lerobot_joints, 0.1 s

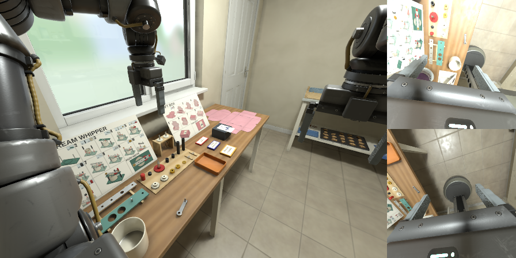R joints 151 -13 -144 73 -28 74 -170, 526 1 1168, 0 0 -100, 0 -100 0, 110. L joints -7 147 13 97 -81 56 113, 393 478 1185, 0 0 -100, 0 -100 0, 110. Torso joints 634. Base. Camera 119 59 1358, 68 57 -47, 64 -77 0
{"right_j1.pos": 150.5, "right_j2.pos": -13.1, "right_j3.pos": -143.8, "right_j4.pos": 72.9, "right_j5.pos": -28.5, "right_j6.pos": 74.0, "right_j7.pos": -170.0, "right_grip.pos": 100, "left_j1.pos": -7.0, "left_j2.pos": 146.7, "left_j3.pos": 13.5, "left_j4.pos": 96.8, "left_j5.pos": -80.7, "left_j6.pos": 55.5, "left_j7.pos": 112.7, "left_grip.pos": 100, "t1.pos": 633.8, "forward.pos": 0.0, "left.pos": 0.0, "turn_left.pos": 0.0}

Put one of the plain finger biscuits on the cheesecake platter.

{"right_j1.pos": 150.1, "right_j2.pos": -13.3, "right_j3.pos": -144.2, "right_j4.pos": 72.3, "right_j5.pos": -28.4, "right_j6.pos": 74.3, "right_j7.pos": -170.2, "right_grip.pos": 100, "left_j1.pos": -7.6, "left_j2.pos": 146.8, "left_j3.pos": 13.5, "left_j4.pos": 96.4, "left_j5.pos": -80.6, "left_j6.pos": 55.6, "left_j7.pos": 112.6, "left_grip.pos": 100, "t1.pos": 633.8, "forward.pos": -27.1, "left.pos": 0.0, "turn_left.pos": 0.2}
